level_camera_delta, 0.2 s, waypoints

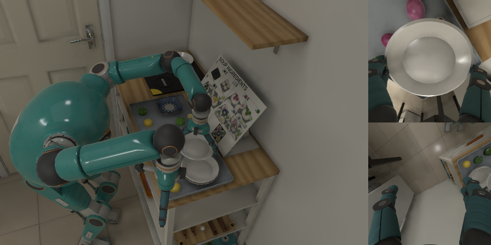R 1 727 456, 0 100 0, 10 0 100, 126, tips 0 -75 146, 12 74 147, -12 74 147. L 118 937 839, 2 100 -1, 91 -2 -40, 126, tips 0 86 139, 12 -86 139, -12 -86 139. Base. Camera 1039, 5 69 72, 100 -7 0

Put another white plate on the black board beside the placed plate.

R500500500 L483499553501500501500t500487506i500508504m500510505 B500500500
